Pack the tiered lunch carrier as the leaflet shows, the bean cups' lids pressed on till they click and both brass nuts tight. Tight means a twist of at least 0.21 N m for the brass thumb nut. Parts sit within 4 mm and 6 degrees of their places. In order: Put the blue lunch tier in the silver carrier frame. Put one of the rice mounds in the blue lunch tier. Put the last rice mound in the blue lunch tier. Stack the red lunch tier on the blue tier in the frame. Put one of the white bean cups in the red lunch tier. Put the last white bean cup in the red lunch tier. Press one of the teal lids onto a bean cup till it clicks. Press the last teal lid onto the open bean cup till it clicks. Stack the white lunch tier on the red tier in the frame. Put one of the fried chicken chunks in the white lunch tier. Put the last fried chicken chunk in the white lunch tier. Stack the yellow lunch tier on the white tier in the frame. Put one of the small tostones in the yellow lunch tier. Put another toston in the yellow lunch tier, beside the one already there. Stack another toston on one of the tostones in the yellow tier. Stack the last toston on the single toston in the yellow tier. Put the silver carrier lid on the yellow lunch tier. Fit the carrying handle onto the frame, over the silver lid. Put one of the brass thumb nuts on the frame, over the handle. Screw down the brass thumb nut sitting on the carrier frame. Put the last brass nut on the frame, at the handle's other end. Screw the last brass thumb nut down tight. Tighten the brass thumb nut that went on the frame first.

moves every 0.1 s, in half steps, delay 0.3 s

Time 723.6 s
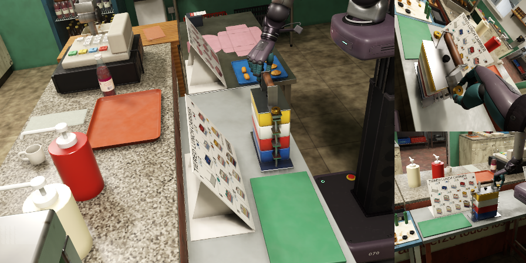C534 R543653550500600500429500429010t515529624i515564626m507543567r490541558l479540553e590521555

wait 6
Rt500508498i501493498m500500501r500500501l500500501
Rt500496500i500504500m500500502r500499502l500499502
Rt498495500i501505500m500500503r500499503
Rt493497500i507502500m500500503l501499502
Rt487502500i512498500r500500502
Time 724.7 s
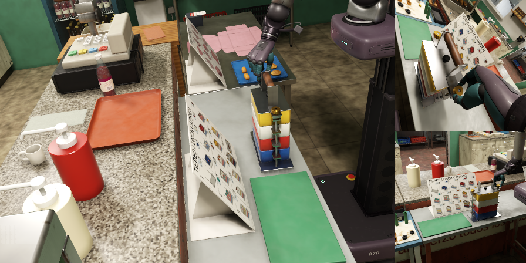C534 R543653550500600500429500429011t515529624i515565626m507545564r490542557l478541551e590521555

Rt486506500i514494500m500500502l501500501
Rt490508500i509492500r500500502l500500501
Rt499510500i501490499m500500502l500500501
Rt508513499i495487497l500500501
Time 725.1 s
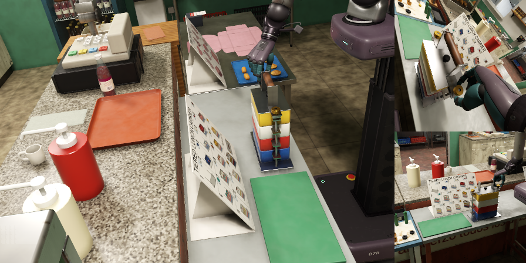C534 R543653551500600500429500429016t508525624i522568626m507544567r490541560l479540554e590521555

Rt512515498i493485495
Rt513509499i494489496r500500501
Ri494489496
Rt513509498i493489496m500500501l500500501
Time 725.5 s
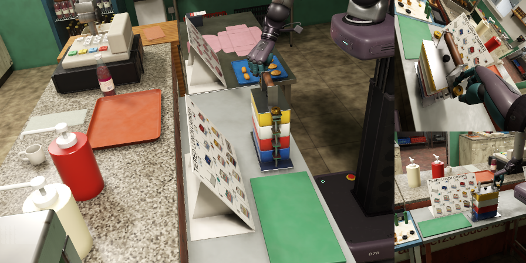C534 R543653551500600500429500429002t501535624i529559626m507544569r490541561l478540555e590521555

Rt513510497i493488495
Rt514511496i493488495
Rt514513496i494487495
Rt514514496i495486495
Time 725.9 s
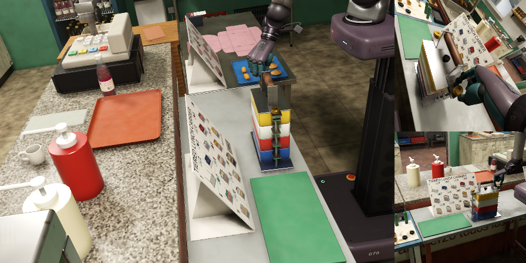C534 R543653551500600500429500429004t503533625i527560626m507544570r490541562l478540556e590521555

Rt512516495i496485495
hold
Rt504499499i497501499
Rt502496499i499504499
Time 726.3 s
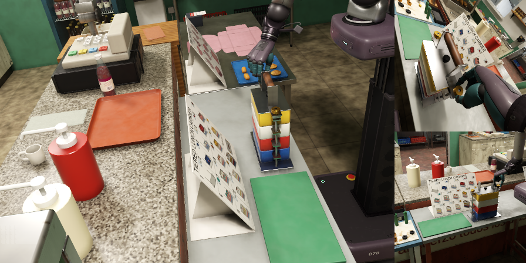C534 R543653550500600500430500429010t510529625i520564626m507544570r490541562l478540556e590521555

Rt500495500
Rt495497500i504502500
Rt489501500i510499500
Rt485505500i513495500
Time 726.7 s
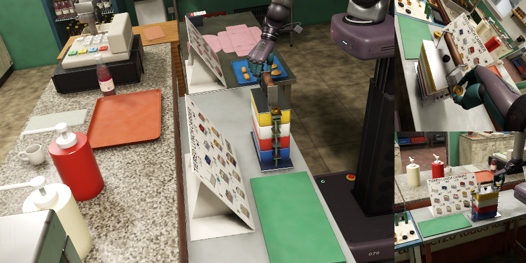C534 R543653551500600500429500429014t516527624i515567626m507544570r490541562l478540556e590521555

Rt487507500i512493500
Rt496509500i505492500
Rt505512499i497488498
Rt511515498i492485496
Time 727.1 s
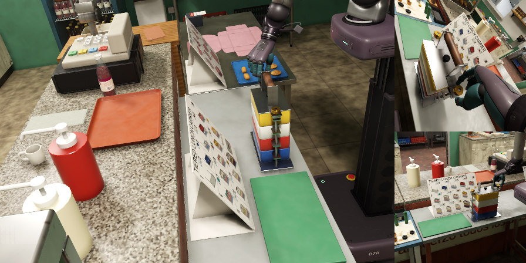C534 R543653551500600500429500429015t505526624i525567626m507544570r490541562l478540556e590521555

Rt513510499
Ri494489496
Rt513510498
Rt513510497i494488495
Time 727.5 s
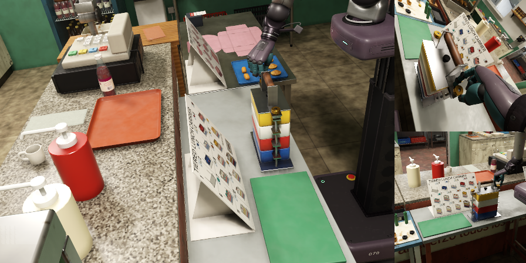C534 R543653551500600500429500429002t501534624i529559626m507544570r490541562l478540556e590521555

Rt513511497i493488495
Rt514512496i493487494
Ri494487495
Rt513515495i495486495
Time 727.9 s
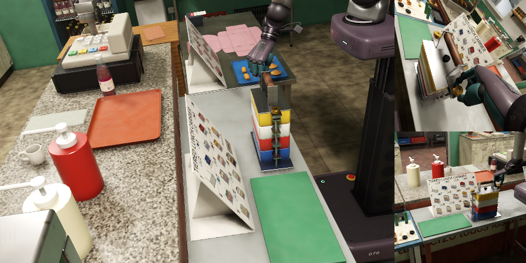C534 R543653551500600500430500429005t504533624i527560626m507544570r490541562l478540556e590521555

hold
Rt505500500i496500500
Rt502497500i498502500
Rt501495499i499504499
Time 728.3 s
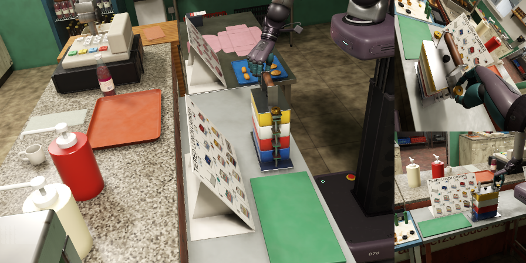C534 R543653550500600500430500429010t511529625i519564626m507544570r490541562l478540556e590521555

Rt498497499i502503499
Rt492499500i508500500
Rt487504500i513496500
Rt486507500i514493500
